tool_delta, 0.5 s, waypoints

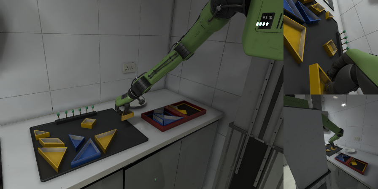R -77 455 873, 4 92 38, -100 4 1, 0, tips 15 41 124, 24 54 125, 6 54 125, -10 43 56. Base. Camera 550, 2 36 93, 100 -6 0

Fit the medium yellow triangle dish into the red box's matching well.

R497436500524502564501t501515495i498493497m499493497r500500500 B500500500
